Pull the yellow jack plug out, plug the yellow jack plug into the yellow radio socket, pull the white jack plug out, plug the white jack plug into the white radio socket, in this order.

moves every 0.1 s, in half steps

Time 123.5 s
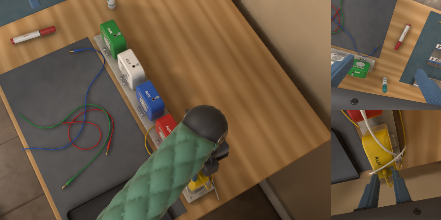C568 R532724296509597479588502547024e439663214 L427679393500600500444500583110e310649438

hold
hold
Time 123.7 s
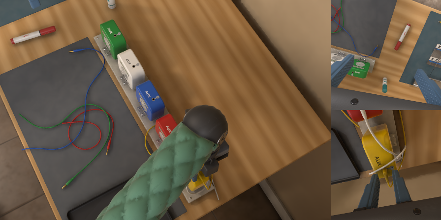C568 R532724296508597479588503547024e439663214 L427679393500600500444500583110e311650438

hold
hold
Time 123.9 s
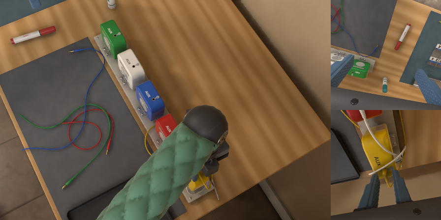C568 R532724296508597479588503547024e439663214 L427679393500600500444500583110e311650438

R494482500
R496464500e503492528
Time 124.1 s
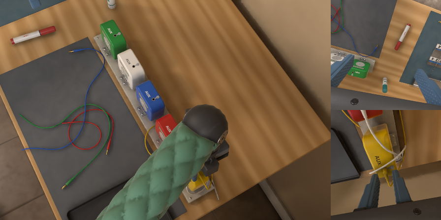C568 R532722296509597479588503547024e439663214 L427679393500600500444500583110e311650438

R496448502e501484530
R492442504e504484532 Le512504491
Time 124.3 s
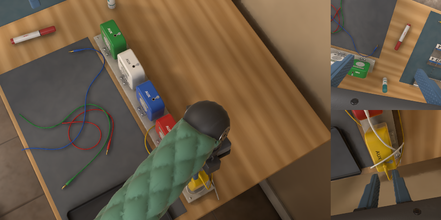C568 R532717296509597479588503547024e439660214 L427679393500600500444500583110e310649438

R485446523500500498500e502484538
R474460541
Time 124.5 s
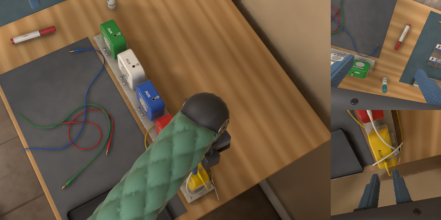C568 R530712299509597479588502547024e439658215 L427679393500600500443500583110e310649438

R461476566498500496500
R452490580498500496500
